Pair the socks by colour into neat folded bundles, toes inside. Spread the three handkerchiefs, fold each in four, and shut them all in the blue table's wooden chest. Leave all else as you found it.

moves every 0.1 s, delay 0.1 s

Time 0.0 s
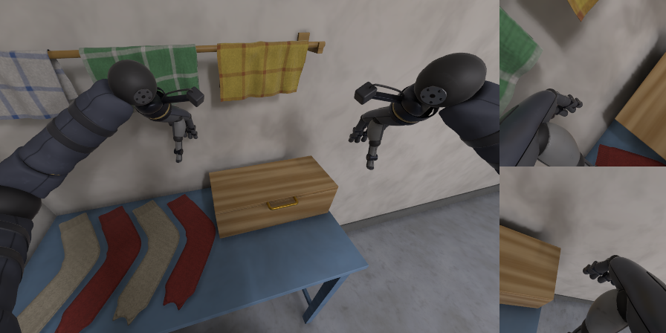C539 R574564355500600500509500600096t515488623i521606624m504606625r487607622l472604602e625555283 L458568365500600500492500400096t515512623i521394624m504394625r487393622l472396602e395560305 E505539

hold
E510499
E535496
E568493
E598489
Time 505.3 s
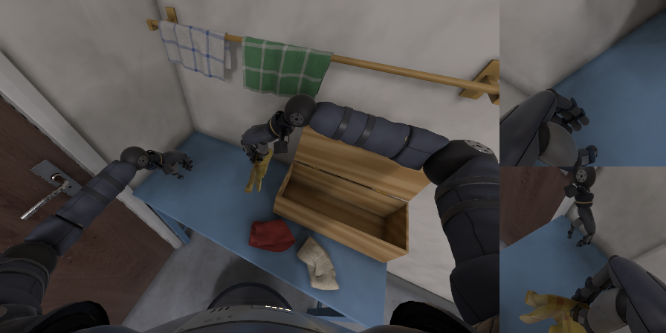C551 R510610351501600501406500534000t515533624i522546624m504547625r487547622l472549609e604565309 L437651366510599500456505410030t515476624i521431625m504431625r487430622l472429609e392600271 E500552

R535496495500503498500
R535496494500503498500
R536497494500503499500
R536498493500503499500
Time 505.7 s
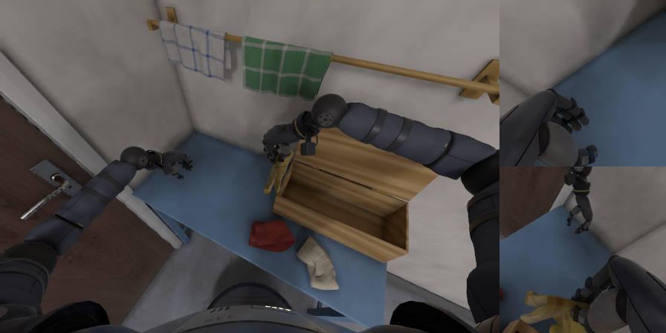C551 R526609349503600502408502539000t515533624i522546624m505547625r487547622l472549609e616564300 L437651366510599500456505410030t515476624i521431625m504431625r487430622l472429609e392600271 E500552

R535498492500502499500
R534498491500502499500
R533499491e521492475
R533500489500501499500e520491474
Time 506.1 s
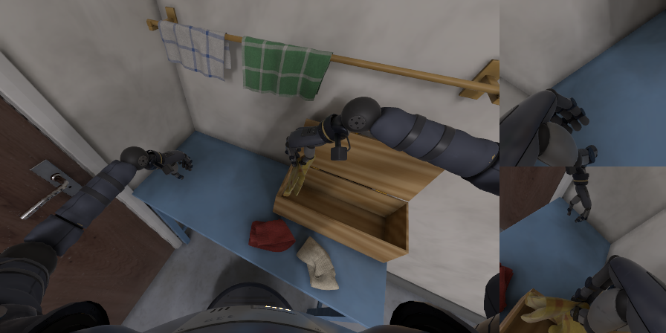C551 R542608345504600502409503541000t515533624i522546624m505546625r487547622l472549609e626561289 L437651366510599500456505410030t515476624i521431625m504431625r487430622l472429609e392600271 E500552

R533501488500501499500
R534501488500501499500
R534501488500501499500
R534502487500501499500
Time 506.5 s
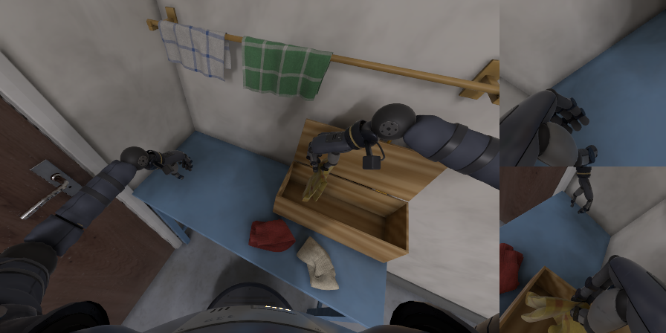C551 R557608340505600502410504543000t515533624i522546624m505546625r487547622l472549609e634558276 L437651366510599500456505410030t515476624i521431625m504431625r487430622l472429609e392600271 E500552

R533502487500501499500
R533502487
R533503487500500499500
R533504487
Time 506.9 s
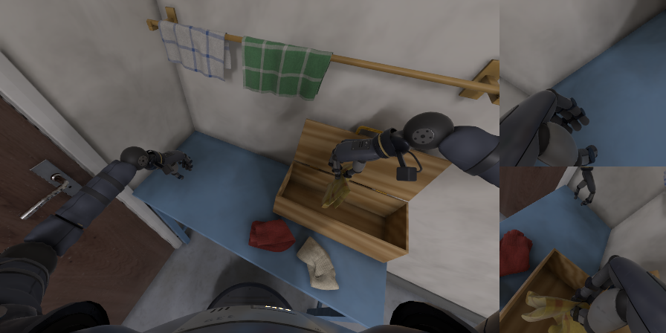C551 R572610334507600503410505544000t515533624i522546624m505546625r487547622l472549609e640554262 L437650366510599500456505410030t515476624i521431625m504431625r487430622l472429609e392600271 E500552

R532504487499501499500
R531504487
R530504487500500499500
R530506487500500498500
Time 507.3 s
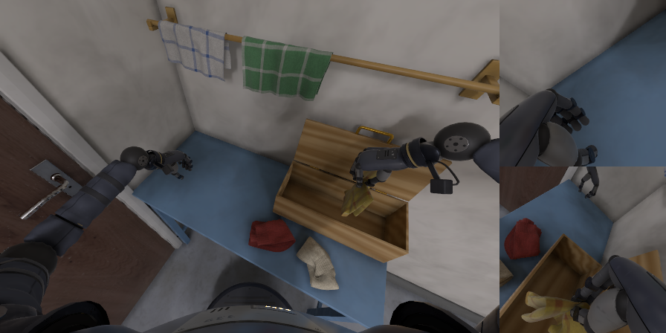C551 R586611328508600502411506544000t515533624i522546624m505546625r487547622l472549609e642550250 L437650366510599500456505410030t515476624i521431625m504431625r487430622l472429609e392600271 E500552

R530509487
R530513487499500499500
R530518487
R528521488499500499500
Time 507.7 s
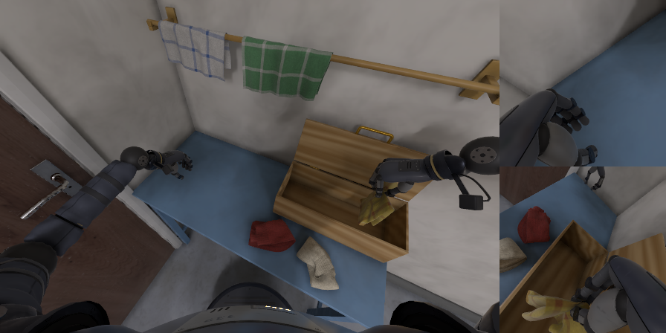C551 R598616323509600502411508544000t515533624i522546624m505546625r487547622l472549609e643547243 L437650366510599500456505410030t515476624i521431625m504431625r487430622l472429609e392600271 E500552

R526524489
R522525490499500498500
R518526492499500497500
R514529493498500497500
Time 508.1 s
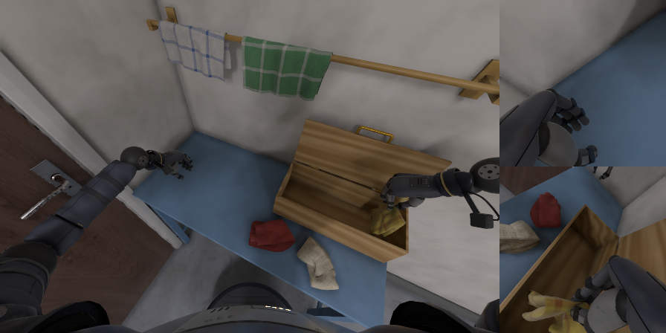C551 R610628318512599500411511544000t515533624i522546624m505546625r487547622l472549609e642545240 L437650366510599500456505410030t515476624i521431625m504431625r487430622l472429609e392600271 E500552

R510531495498500496500
R506527497498500496500
R503519498499500497500
R502510499
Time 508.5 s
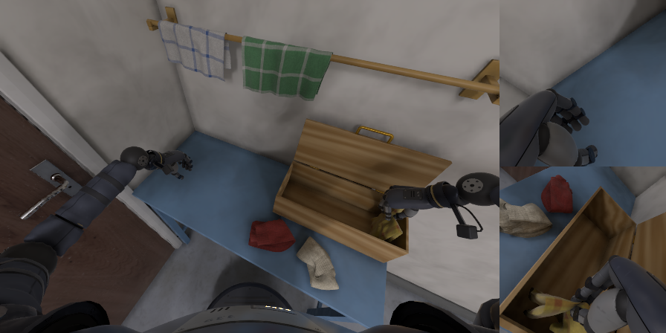C551 R613640316517599498412516544000t515533624i522546624m505546625r487547622l472549609e642548243 L437651366510600500456505410030t515476624i521431625m504431625r487430622l472429609e392600271 E500552

R501503499500500499500
hold
R499499500
hold
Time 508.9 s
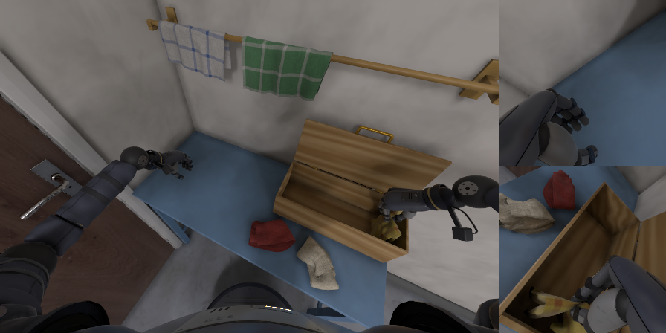C551 R614641316518598498412517544000t515533624i522546624m505546625r487547622l472549609e642548244 L437650366510600500456505410030t515476624i521431625m504431625r487430622l472429609e392600271 E500552

hold
hold
hold
hold
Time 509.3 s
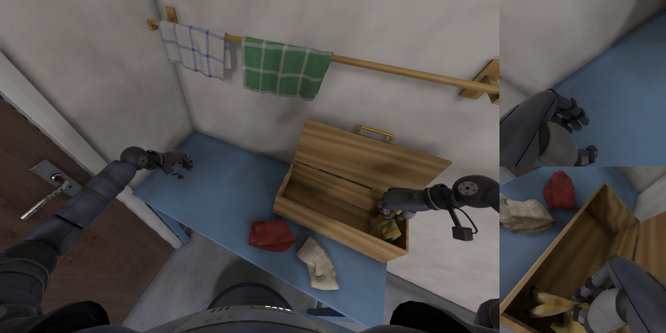C551 R613641316518598498412517544000t515533624i522546624m505546625r487547622l472549609e642548244 L437650366510600500456505410030t515476624i521431625m504431625r487430622l472429609e392600271 E500552

hold
R499503501499500499500
R497507501499500498500
R495510502498500497500
R493511504498501497500
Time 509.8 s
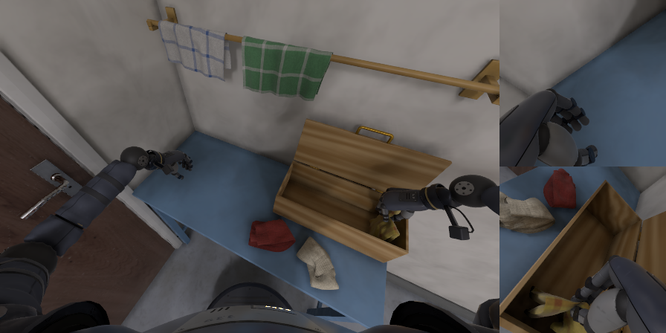C551 R613643316520598496412519544000t515533624i522546624m505546625r487547622l472549609e642550246 L437650366510600500456505410030t515476624i521431625m504431625r487430622l472429609e392600271 E500552

R491512505498501497500
R491512505498500497500
R490511505498500497500
R490510505498500497500
